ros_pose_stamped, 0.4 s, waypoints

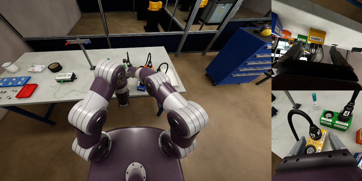R 611 108 127, 62 45 -64, 58 -81 0, 78. L 477 107 80, 85 18 -49, -22 97 -4, 94. Camera 15 -1 695, 58 -1 -82, -2 -100 0
right_pose: {position: {x: 0.6105, y: 0.1076, z: 0.1266}, orientation: {x: -0.862, y: -0.277, z: -0.404, w: 0.132}}
right_gripper: {position: 0.0780}
left_pose: {position: {x: 0.4768, y: 0.1072, z: 0.0796}, orientation: {x: -0.106, y: 0.857, z: 0.042, w: 0.502}}
left_gripper: {position: 0.0939}

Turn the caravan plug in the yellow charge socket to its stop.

right_pose: {position: {x: 0.5665, y: 0.0663, z: 0.1825}, orientation: {x: -0.863, y: -0.279, z: -0.400, w: 0.131}}
right_gripper: {position: 0.0938}
left_pose: {position: {x: 0.4629, y: 0.1041, z: 0.0892}, orientation: {x: -0.108, y: 0.858, z: 0.050, w: 0.501}}
